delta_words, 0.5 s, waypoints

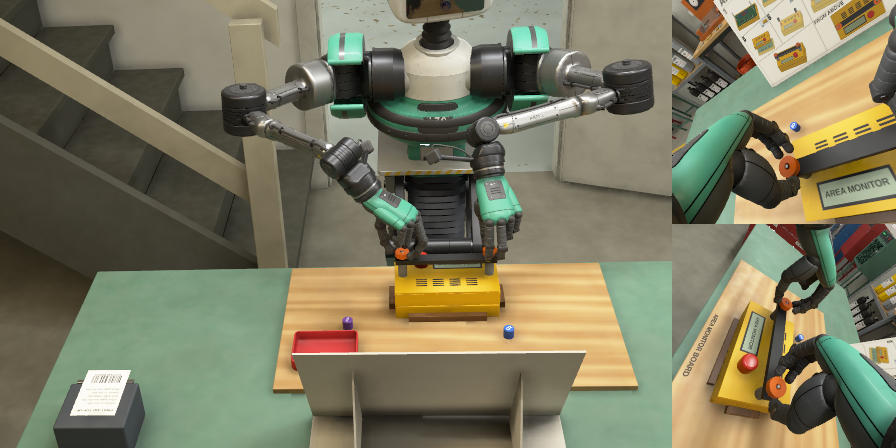R 65 1015 1537, 0 100 -1, 95 -1 -31, 28, tips 14 25 123, 25 68 125, 5 68 125, -10 42 57, -22 41 51. L 234 1018 1529, 1 100 1, -17 0 99, 29, tips 14 -24 124, 24 -67 125, 5 -68 125, -10 -42 57, -22 -42 52. Base. Camera 1151, -3 53 85, 100 6 0

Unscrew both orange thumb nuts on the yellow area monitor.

R right 2 away 1 cw 51 tipright 1 open 2t501499501i500501500m500501500r500499506l501498508 L right 0 cw 52 open 1t501500500i500499500m500499500r500503507l501503506 B500500500
